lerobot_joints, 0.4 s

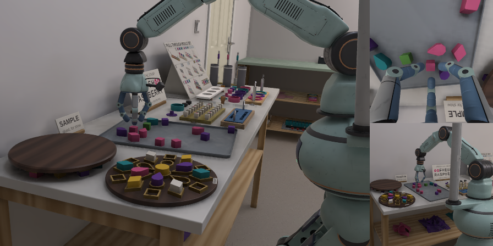R joints -17 48 73 -2 53 -49, 571 178 55, -1 0 -100, 39 92 0, 33, tips 0 -25 147, 21 12 147, -21 12 147. Torso joints 280. Base. Camera -58 1112 365, 41 -87 -27, -89 -44 5
{"j1.pos": -16.6, "j2.pos": 47.9, "j3.pos": 72.8, "j4.pos": -2.3, "j5.pos": 52.8, "j6.pos": -48.9, "grip.pos": 23, "thumb_x.pos": 0.0, "thumb_y.pos": -24.6, "thumb_z.pos": 146.5, "index_x.pos": 21.2, "index_y.pos": 12.3, "index_z.pos": 146.8, "middle_x.pos": -21.3, "middle_y.pos": 12.3, "middle_z.pos": 146.6, "t1.pos": 280.4, "forward.pos": 0.0, "left.pos": 0.0, "turn_left.pos": 0.0}

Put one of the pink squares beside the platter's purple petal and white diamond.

{"j1.pos": -16.5, "j2.pos": 48.1, "j3.pos": 73.0, "j4.pos": -2.5, "j5.pos": 52.1, "j6.pos": -50.1, "grip.pos": 23, "thumb_x.pos": 0.0, "thumb_y.pos": -25.1, "thumb_z.pos": 146.5, "index_x.pos": 21.2, "index_y.pos": 12.4, "index_z.pos": 146.7, "middle_x.pos": -20.8, "middle_y.pos": 12.7, "middle_z.pos": 146.6, "t1.pos": 280.4, "forward.pos": -0.2, "left.pos": 0.1, "turn_left.pos": 0.0}
